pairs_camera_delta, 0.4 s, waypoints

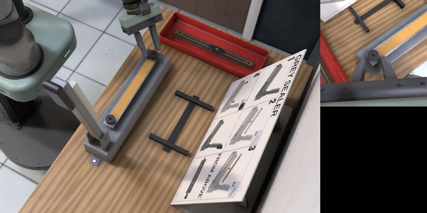R -27 -167 1243, 28 82 50, -86 44 -25, 33. Camera 1097, 0 -49 -87

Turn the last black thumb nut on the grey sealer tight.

position x=-3 y=+8 z=-4 rotation rx=-0.3 ry=-0.3 rz=+0.0
